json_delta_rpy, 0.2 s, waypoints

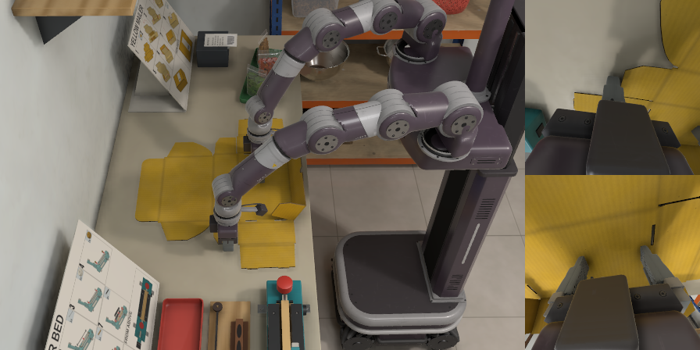R 514 -3 15, 1 0 -100, 3 -100 0, 94. L 602 287 12, 2 0 -100, 2 -100 0, 0. Base. Camera 532 1272 1344, -2 -68 -73, -100 2 0

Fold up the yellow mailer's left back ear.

{"right": {"position": {"x": -2.5, "y": -0.8, "z": -8.7}, "rotation": {"roll": 0.2, "pitch": 0.3, "yaw": -0.1}}, "left": {"position": {"x": 0.9, "y": -0.1, "z": -3.1}, "rotation": {"roll": 0.0, "pitch": -0.1, "yaw": -0.1}}, "base": {"forward": -0.1, "left": 0.1, "turn_left": 0.0}}
